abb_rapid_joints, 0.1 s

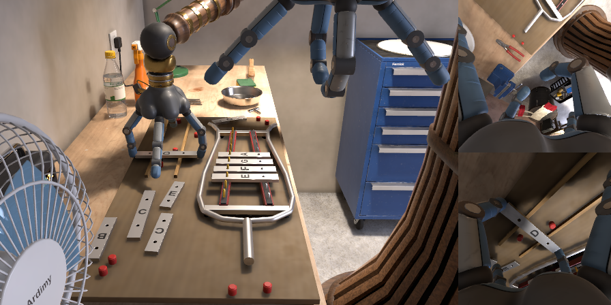R joints 20 65 -98 76 67 -76 -120, 710 -14 34, 0 0 -100, -100 0 0, 153, tips 0 -85 180, 146 0 158, 0 88 179, -146 0 158. L joints -90 -66 102 140 83 -115 136, 416 414 338, 0 0 -100, 0 -100 0, 36, tips 0 28 163, 146 0 158, 0 -28 163, -146 0 157. Torso joints 526. Base. Camera 534 932 499, 1 -90 -44, -100 -1 0
T_ROB_R: MoveAbsJ [20.1,65.3,-98.5,75.7,67.0,-76.4,-119.6], vmax, fine, tool0;
T_ROB_R: g_MoveTo 153.1;
T_ROB_R: Set_thumb [0.0,-84.9,180.1];
T_ROB_R: Set_index [145.9,0.0,157.5];
T_ROB_R: Set_middle [0.1,87.8,179.3];
T_ROB_R: Set_ring [-145.6,0.0,158.0];
T_ROB_L: MoveAbsJ [-90.1,-66.4,101.7,140.1,82.7,-115.2,136.1], vmax, fine, tool0;
T_ROB_L: g_MoveTo 35.9;
T_ROB_L: Set_thumb [0.0,27.7,162.9];
T_ROB_L: Set_index [146.0,0.0,157.6];
T_ROB_L: Set_middle [0.0,-27.8,162.7];
T_ROB_L: Set_ring [-146.2,0.0,157.3];
Set_torso [525.8];
Set_base [0.0,0.0,0.0];

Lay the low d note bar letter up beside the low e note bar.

T_ROB_R: MoveAbsJ [20.3,66.7,-98.8,77.4,68.3,-77.0,-118.5], vmax, fine, tool0;
T_ROB_R: g_MoveTo 138.6;
T_ROB_R: Set_thumb [0.0,-72.7,179.9];
T_ROB_R: Set_index [146.5,0.0,157.5];
T_ROB_R: Set_middle [0.1,72.2,180.1];
T_ROB_R: Set_ring [-146.7,0.0,157.7];
T_ROB_L: MoveAbsJ [-90.1,-66.5,101.8,140.1,82.8,-115.2,136.1], vmax, fine, tool0;
T_ROB_L: g_MoveTo 36.1;
T_ROB_L: Set_index [146.4,0.0,157.0];
T_ROB_L: Set_middle [0.0,-28.5,162.6];
T_ROB_L: Set_ring [-146.1,0.0,157.4];
Set_base [0.0,-0.1,0.0];
